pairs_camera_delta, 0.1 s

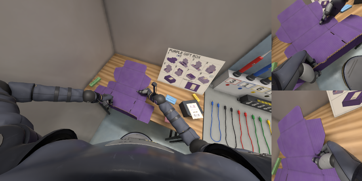R 23 10 750, -88 3 47, 43 -40 81, 0, tips 20 44 123, 22 57 127, 4 49 124, -12 44 119, -27 48 109. L -194 117 706, 5 73 68, -50 60 -62, 0, tips 14 -32 123, 21 -45 124, 5 -44 121, -12 -47 122, -28 -49 109. Base. Head 5 59. Camera 722, 0 -52 -86

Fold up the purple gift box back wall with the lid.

R: position x=-8 y=+15 z=+3 rotation rx=+11.9 ry=+4.1 rz=-2.7 thumb thumb_x=+0 thumb_y=+36 thumb_z=-23 index index_x=-3 index_y=-33 index_z=-17 middle middle_x=+1 middle_y=-8 middle_z=-4 ring ring_x=+0 ring_y=-1 ring_z=+0 little little_x=+0 little_y=+0 little_z=+0 | L: position x=+4 y=+8 z=+21 rotation rx=+0.1 ry=+0.0 rz=+0.0 thumb thumb_x=+3 thumb_y=-36 thumb_z=-18 index index_x=-2 index_y=+19 index_z=-11 middle middle_x=+1 middle_y=+15 middle_z=-12 ring ring_x=+0 ring_y=-1 ring_z=+0 little little_x=+0 little_y=+0 little_z=+0 | base forward=+0 left=+0 turn_left=+0.0
